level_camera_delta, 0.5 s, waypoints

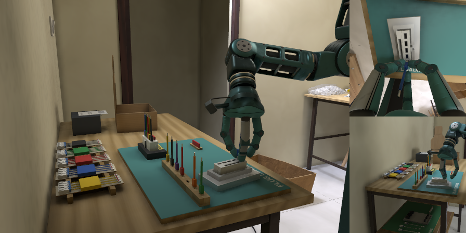R 159 228 633, 0 100 0, 6 0 100, 18, tips 0 -15 154, 9 5 153, -24 14 155. Base. Camera 302, 0 21 98, 100 1 0

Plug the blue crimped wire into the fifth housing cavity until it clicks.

R494486499500500500498t500500500i500500500m505497500 B500500500
